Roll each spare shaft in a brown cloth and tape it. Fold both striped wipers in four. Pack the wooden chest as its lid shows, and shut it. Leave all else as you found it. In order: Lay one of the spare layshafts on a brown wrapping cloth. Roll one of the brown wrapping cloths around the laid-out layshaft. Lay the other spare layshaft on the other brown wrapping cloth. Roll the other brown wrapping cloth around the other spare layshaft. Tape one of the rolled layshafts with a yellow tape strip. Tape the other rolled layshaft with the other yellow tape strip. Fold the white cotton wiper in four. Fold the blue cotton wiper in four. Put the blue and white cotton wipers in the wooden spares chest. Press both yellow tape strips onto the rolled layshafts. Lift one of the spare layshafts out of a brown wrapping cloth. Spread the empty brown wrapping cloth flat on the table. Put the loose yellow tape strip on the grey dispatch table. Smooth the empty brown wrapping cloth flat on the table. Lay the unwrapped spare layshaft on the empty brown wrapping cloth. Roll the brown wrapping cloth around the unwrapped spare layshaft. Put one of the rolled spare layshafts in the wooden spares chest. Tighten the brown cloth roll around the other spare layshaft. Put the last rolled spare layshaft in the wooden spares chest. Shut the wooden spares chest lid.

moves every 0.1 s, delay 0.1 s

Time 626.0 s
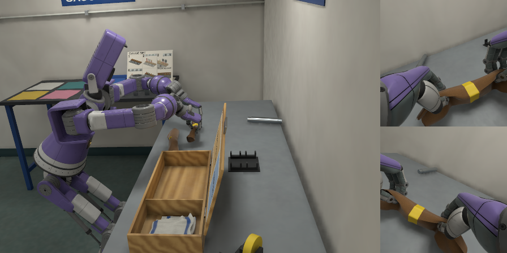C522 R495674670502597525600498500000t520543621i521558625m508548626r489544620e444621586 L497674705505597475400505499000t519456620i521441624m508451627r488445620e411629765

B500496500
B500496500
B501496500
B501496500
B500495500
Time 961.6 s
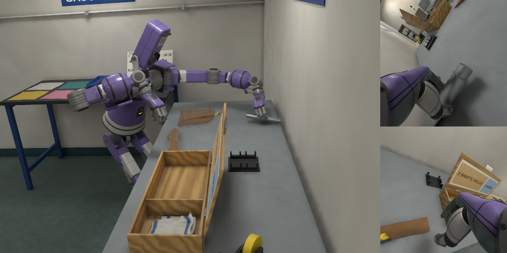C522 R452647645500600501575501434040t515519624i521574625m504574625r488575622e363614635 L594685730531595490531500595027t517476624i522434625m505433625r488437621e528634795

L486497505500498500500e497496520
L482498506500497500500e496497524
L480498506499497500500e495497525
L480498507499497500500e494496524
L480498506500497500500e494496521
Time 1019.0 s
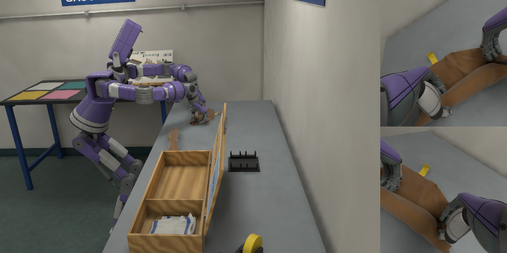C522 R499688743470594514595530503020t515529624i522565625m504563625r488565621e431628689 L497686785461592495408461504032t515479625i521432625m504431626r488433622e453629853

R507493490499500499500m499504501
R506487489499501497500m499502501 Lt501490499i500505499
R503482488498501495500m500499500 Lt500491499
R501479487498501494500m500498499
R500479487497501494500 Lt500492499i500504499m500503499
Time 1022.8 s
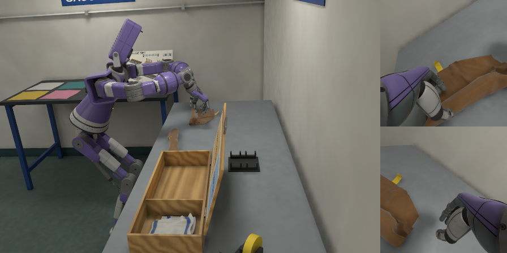C522 R503665720486599507599514499020t515529624i521564625m504564625r488565621e421619678 L498678784478597495402478503045t515483625i521423625m504423625r488422622e452625856

L493490494498499486500e498494506
L490492492498499486500
L487493490498499486500
L484493488497499485500
L481495486497499486500
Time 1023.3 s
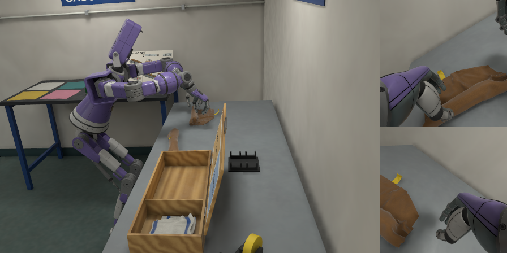C522 R503665720486599507599514499020t515529624i521564625m504564625r488565621e421619678 L495674780501600492400502502045t515483625i521423625m504423625r488422622e451623858

L480497486497499487500
L481498487498499488500
L485499490499499491500
L489500492499499494500e503499492
Re500497500 L493501495499500497500
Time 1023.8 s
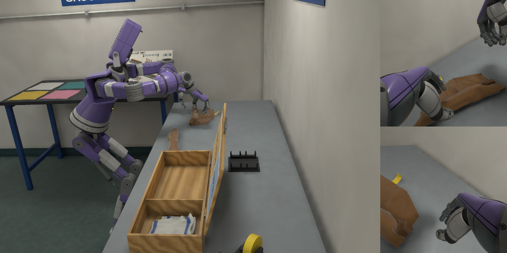C522 R503665720486599507599514499020t515529624i521564625m504564625r488565621e421619678 L487672773523597489403523499045t515483625i521423625m504423625r488422622e453625853

hold
hold
hold
hold
Lt508496500i500493500m500498500
Lt534480496i501480499m500488502r499492501
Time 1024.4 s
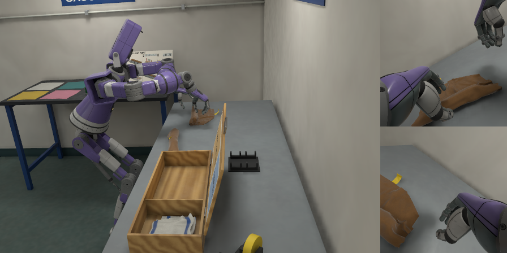C522 R503665720486599507599514499020t515529624i521564625m504564625r488565621e421618678 L486672772524596489403524500046t516483625i521422625m504422625r488422622e453624853

Lt551458483i504451486m500455498r498472499
Lt545440466i505445476m500436484r496451490
Lt514434455i504461478m501446480r496449482
Lt490450464i502483486m501473484r497467483
Lt485473480i501494494m501490491r499485489
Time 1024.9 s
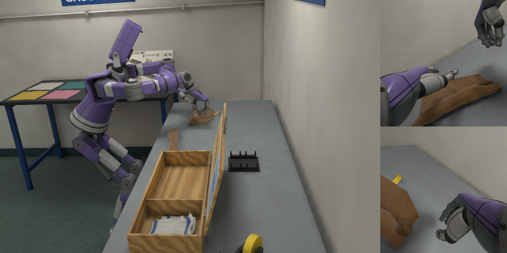C522 R503665720486599507599514499020t515529624i521564625m504564625r488565621e421618678 L486672772524596489403524500039t571414587i526363604m504356612r484368610e453624853

Lt490490493i501495494m500492492r499493493
Lt495497498r499493493
L499502498500500499500
L498505496t498499501
L495510493500500498500
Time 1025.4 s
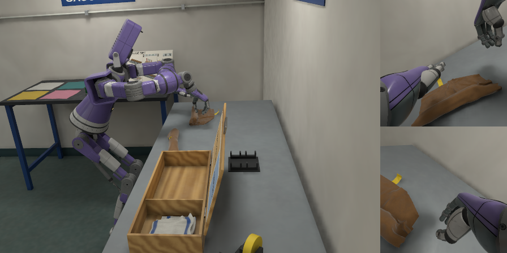C522 R503665720486599507599514499020t515529624i521564625m504564625r488565621e421618678 L486673772525596489403525500029t556396574i527357597m504347602r482355598e453624853

L494514492500499496500
L491519490499499495500
L490522488499499495500
L489524489499499494500
L489524492499499494500e500516484
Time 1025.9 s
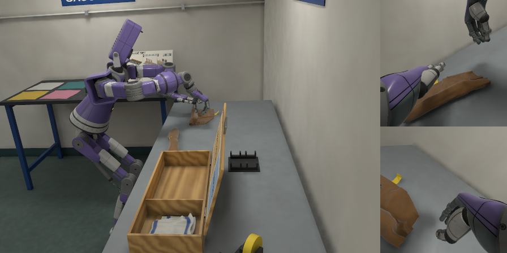C522 R503665720486599507599514499020t515529624i521564625m504564625r488565621e421618678 L482683766533594489406533498029t555396575i527357597m504346602r482355598e455633844

L488525495499500493500e499516485
L487525496498499491500e498521485
L487525498497499491500e497523487
L488520499497499491500e497519488
L491516500498499493500
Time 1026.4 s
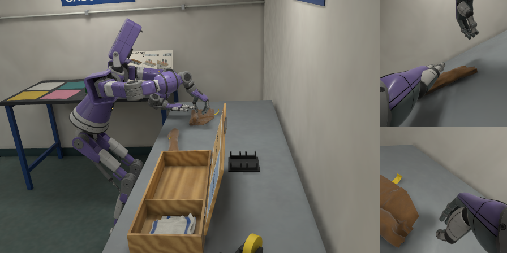C522 R503665720486599507599514499020t515529624i521564625m504564625r488565621e421618678 L476695764547587486412547495029t555396575i527357596m504346602r482355598e454642837

L493512500499499495500
L496507500499500497500
hold
L500501501500500500500
hold
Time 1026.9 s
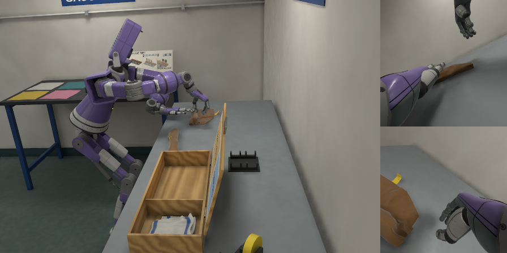C522 R503665720486599507599514499020t515529624i521564625m504564625r488565621e421618678 L474698764551585485414551494029t555396575i527357596m504346602r482355598e454646836

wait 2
L500502500
L500505500
L500507500
L500506500
hold
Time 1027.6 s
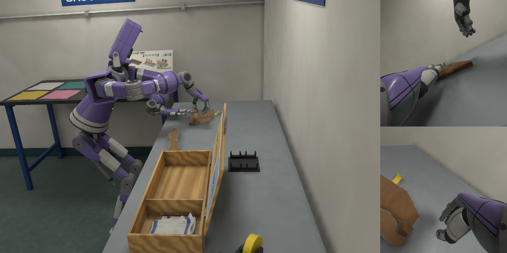C522 R503665720486599507599514499020t515529624i521564625m504564625r488565621e421618678 L474700764552584486414551494029t555396575i527357596m504346602r482353596e453647836

hold
Lm500501501r500503503
Lm500502501
Lm500502502r500504504
L502501500
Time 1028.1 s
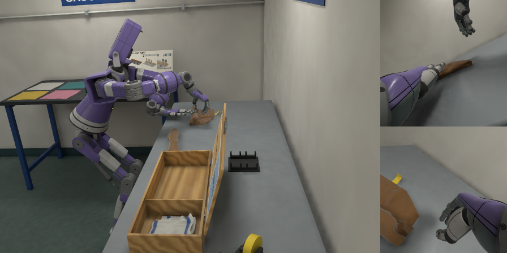C522 R503665720486599507599514499020t515529624i521564625m504564625r488565621e421618678 L474700764552584486415552494029t555396575i527357596m504346601r483354596e453647835

L504501500r500504504
L507500500
L509500499
L511500499
L512501499r499504505e501495502
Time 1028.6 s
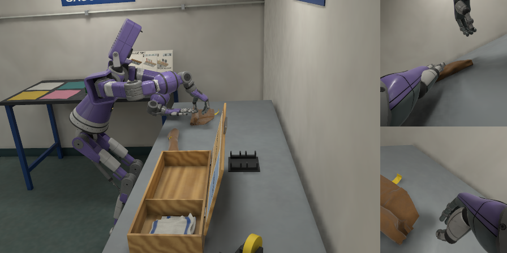C522 R503665720486599507599514499020t515529624i521564625m504564625r488565621e421618678 L477700764552584486415552494029t555396575i527357596m504347602r483354595e453647836

L513502499r499505506e501494502
L514502499m500499499
L513503499r499506507
L513503499
L513503499r499506507
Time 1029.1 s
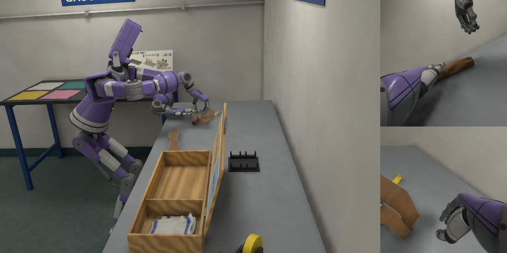C522 R503665720486599507599514499020t515529624i521564625m504564625r488565621e421618678 L484700764552584486415552494029t555396575i527357596m504346602r482354596e454645837

L513504499
L513504499
L513505499e501498500
L512505499r500506507
L512505499
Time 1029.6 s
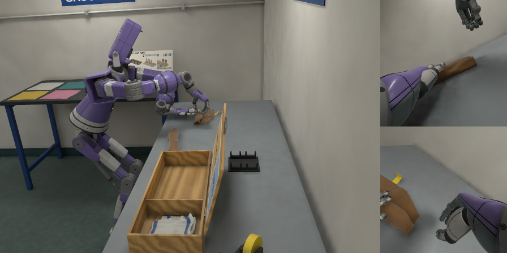C522 R503665720486599507599514499020t515529624i521564625m504564625r488565621e421618678 L490701764552584486415552494029t555396575i527357596m504346602r482354596e454644837

L511504499r500507507
L511504499
L508504499r500506507
L506504499r501505506
Lr501505505
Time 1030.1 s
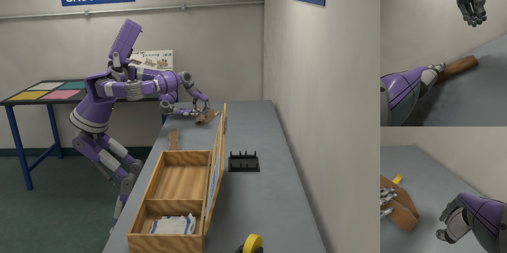C522 R503665720486599507599514499020t515529624i521564625m504564625r488565621e421618678 L495701763552584486415552494029t555396575i527357596m504346602r482355598e454644838

Lr501505506
Lr500505505
Lr500504504
hold
hold
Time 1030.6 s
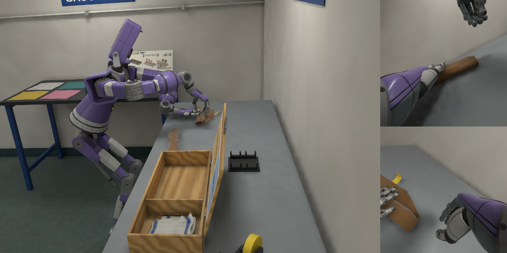C522 R503665720486599507599514499020t515529624i521564625m504564625r488565621e421618678 L496701763552584486415552494029t555396575i527357596m504346602r483356598e454644838

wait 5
Lr499504504
hold
hold
Lr499504505
hold
Lr499504504
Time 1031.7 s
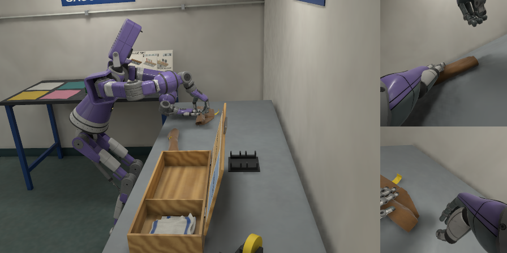C522 R503665720486599507599514499020t515529624i521564625m504564625r488565621e421618678 L496701763552584486415552494029t555396575i527357596m504346602r482356598e454644838

Lr499503504
hold
Lr500502503
Lr500503504
Lr500503503
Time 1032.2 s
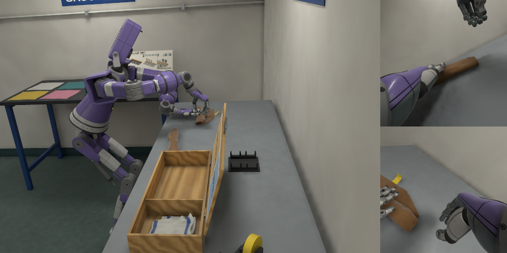C522 R503665720486599507599514499020t515529624i521564625m504564625r488565621e421618678 L496701763552584486415552495029t555396575i527357596m504346602r482354596e454644838

hold
Lr500505506
Lr500505506
hold
Lr499505506
Lr499505505
Lr499505505
hold
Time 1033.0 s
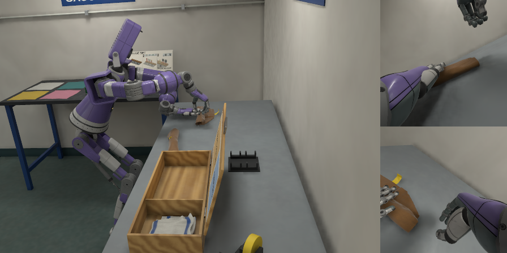C522 R503665720486599507599514499020t515529624i521564625m504564625r488565621e421618678 L496700763553584487415553494029t555396575i527357596m504346602r482354597e454644837

Lr500505504
Lr500506505
Lr500504503
Lr500505503
Lr499503501
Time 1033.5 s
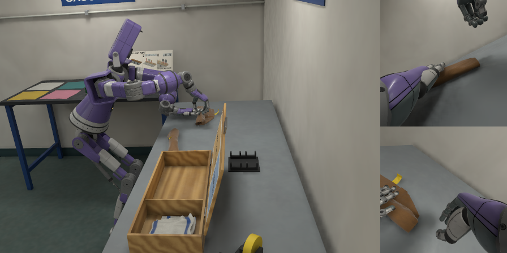C522 R503665720486599507599514499020t515529624i521564625m504564625r488565621e421618678 L496700763553584487415553494029t555396575i527357596m504346602r482355598e454643837

Lr499502500
Lr499503501
hold
Lr500501501
Lr500501501
Lr500501502
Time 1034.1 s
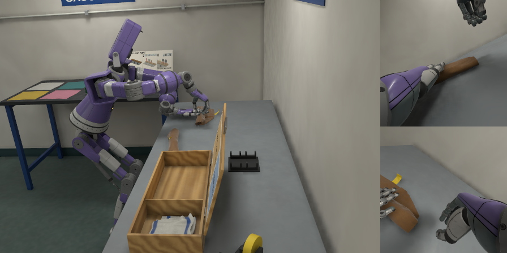C522 R503665720486599507599514499020t515529624i521564625m504564625r488565621e421618678 L496701763552584486415552494029t556396574i527357596m504346602r482358598e454644838

Lr500500501
L502502500
L503502500
L506502500r500501502
L509502500
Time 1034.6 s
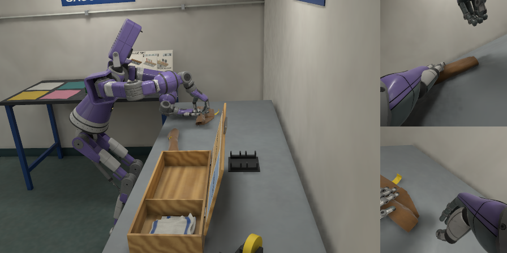C522 R503665720486599507599514499020t515529624i521564625m504564625r488565621e421618678 L496701763552584486415552494029t556396574i527357596m504346602r482356597e454644838

L511502499r500501502e501496498
L512503499r500500501
L514503499
L514503499r500500501
L514502499
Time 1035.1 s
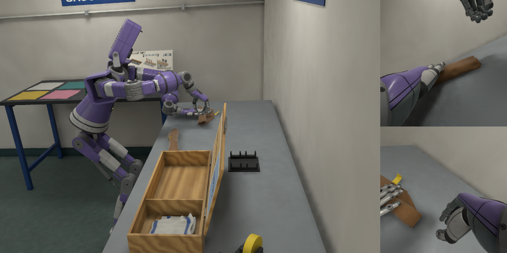C522 R503665720486599507599514499020t515529624i521564625m504564625r488565621e421618678 L503701763552584486415552494029t556395573i527357596m504346602r482355597e454643837

L513503499t500501502
L513503499r500501501
L514503499r500501501e500498497
L514503499t500502503e500498497
L514503499e500499497
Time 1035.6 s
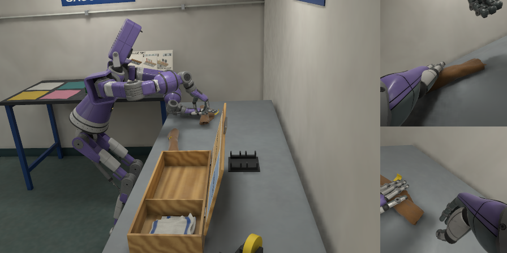C522 R503665720486599507599514499020t515529624i521564625m504564625r488565621e421618678 L509700763552584485414551494029t556396573i527357596m504346602r482356598e454642837

L514503500r500500499e501500495
L514503499t500502503
L513504499t499501503r500499499
L511504499
L509504499
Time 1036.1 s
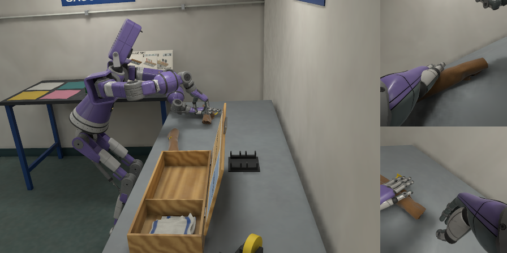C522 R503665720486599507599514499020t515529624i521564625m504564625r488565621e421618678 L516700763552584485414551494030t556397575i527357596m504346602r482355597e455641836

L507505501
L505505501t499500501
hold
Lt500501500
Lt501501500
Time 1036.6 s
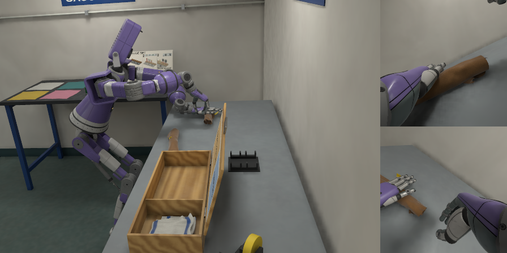C522 R503665720486599507599514499020t515529624i521564625m504564625r488565621e421618678 L519699762551584485414551494030t556397576i527357596m504346602r482355597e455641835

Lt499500500
hold
Lt499500500
hold
L500502500
L500499500t501500501
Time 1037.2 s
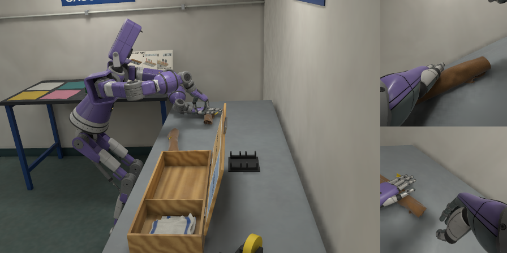C522 R503665720486599507599514499020t515529624i521564625m504564625r488565621e421618678 L519700763551584485414551494029t554396574i527357596m504346602r482355597e455641835

L500493500t500500501
L500487500t501500500
L494486500e502488501
L486489500e501491504
L481494501e500497505
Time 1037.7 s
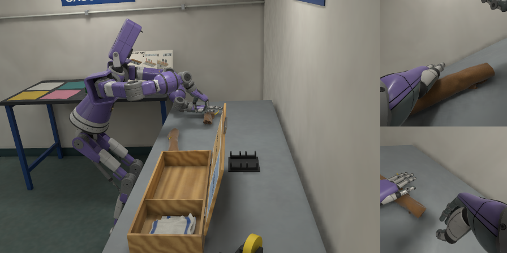C522 R503665720486599507599514499020t515529624i521564625m504564625r488565621e421618678 L517695763551585486414551494030t556396575i527357596m504346602r482355597e455638836

L478497502e500499505
L477499502e500499503
L477500501e500500502
L478502501500499500500
L479504502
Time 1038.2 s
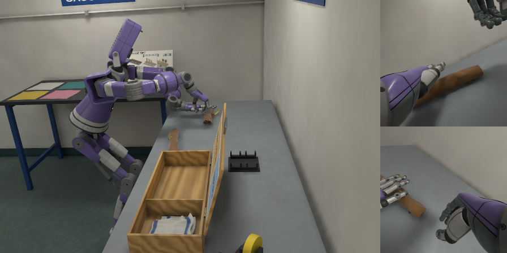C522 R503665720486599507599514499020t515529624i521564625m504564625r488565621e421618678 L506694763551585486414551494030t556396575i527357596m504346602r482355597e455638838

L480505502
L482506502501499501500
L486506501e500502496
L490505500
L495503500
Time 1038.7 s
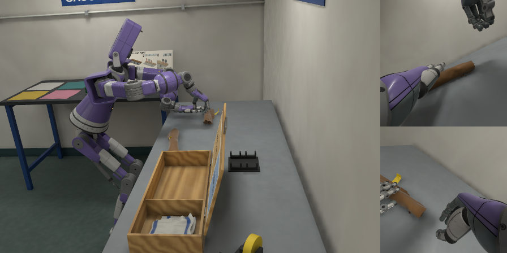C522 R503665720486599507599514499020t515529624i521564625m504564625r488565621e421618678 L497696763551585487414551493030t556396575i527357596m504346602r482355597e455640838

L498502500500500500500
hold
L500500500
hold
L500502500
L500505500
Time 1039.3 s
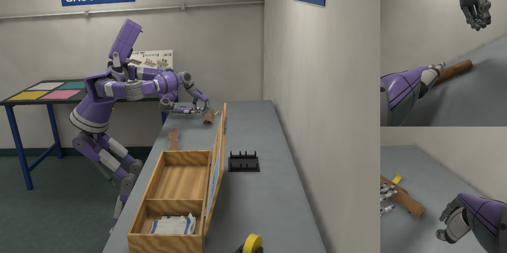C522 R503665720486599507599514499020t515529624i521564625m504564625r488565621e421618678 L496697763551585487414551493030t556396575i527357596m504346602r482355597e455640837

L500508500
L500508500
L500506500
hold
Lm500501501r499503503
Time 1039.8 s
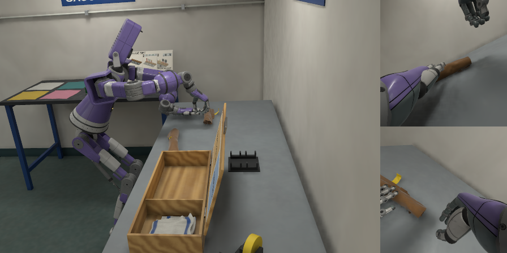C522 R503665720486599507599514499020t515529624i521564625m504564625r488565621e421618678 L496700763552585487415551493030t556396575i527357596m505346601r483353594e454643837

Lr499504504
Lr499504505
L501501500m500501502r499505505
L503501500r499505506
L506501500m500502502
